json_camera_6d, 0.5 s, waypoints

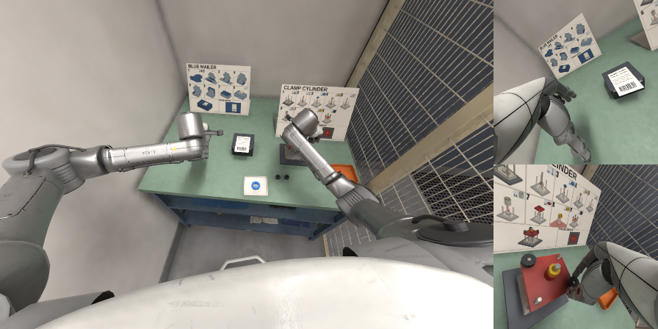R 299 -104 827, -1 58 82, 83 -45 32, 10, tips 15 32 134, 17 70 135, 7 47 80, -11 44 70. L -173 -86 731, 0 58 81, 16 80 -57, 104, tips 9 10 133, 25 -112 135, 6 -113 135, -11 -113 131. Base. Camera 755, 0 -58 -82
{"right": {"position": [0.299, -0.104, 0.827], "rotation": [-0.552, -0.686, 0.475, 0.834, -0.446, 0.325], "gripper": 0.010, "thumb": [0.015, 0.032, 0.134], "index": [0.017, 0.070, 0.135], "middle": [0.007, 0.047, 0.080], "ring": [-0.011, 0.044, 0.070]}, "left": {"position": [-0.173, -0.086, 0.731], "rotation": [0.988, -0.127, 0.092, 0.157, 0.804, -0.573], "gripper": 0.104, "thumb": [0.009, 0.010, 0.133], "index": [0.025, -0.112, 0.135], "middle": [0.006, -0.113, 0.135], "ring": [-0.011, -0.113, 0.131]}, "base": [0.000, 0.000, 0.000]}

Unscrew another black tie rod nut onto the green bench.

{"right": {"position": [0.300, -0.103, 0.826], "rotation": [-1.000, -0.027, 0.016, 0.031, -0.814, 0.580], "gripper": 0.000, "thumb": [0.017, 0.048, 0.130], "index": [0.019, 0.052, 0.130], "middle": [0.007, 0.047, 0.074], "ring": [-0.011, 0.044, 0.064]}, "left": {"position": [-0.172, -0.086, 0.729], "rotation": [0.988, -0.127, 0.091, 0.157, 0.805, -0.573], "gripper": 0.104, "thumb": [0.009, 0.010, 0.133], "index": [0.025, -0.112, 0.135], "middle": [0.006, -0.113, 0.135], "ring": [-0.011, -0.113, 0.131]}, "base": [0.000, 0.000, 0.000]}
